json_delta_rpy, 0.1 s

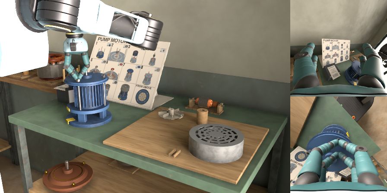R 349 5 192, 0 -1 -100, -64 77 -1, 0, tips 19 -6 131, 19 6 131, -19 5 131, -19 -5 131. L 412 367 404, 80 -60 -7, -55 -77 31, 112, tips 19 66 131, 19 -66 131, -19 -66 131, -19 66 131. Base. Camera -441 -784 472, 80 51 -32, 54 -84 -1

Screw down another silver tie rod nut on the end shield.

{"right": {"position": {"x": 0.3, "y": -1.5, "z": 0.0}, "rotation": {"roll": -0.1, "pitch": 0.0, "yaw": -1.2}}}
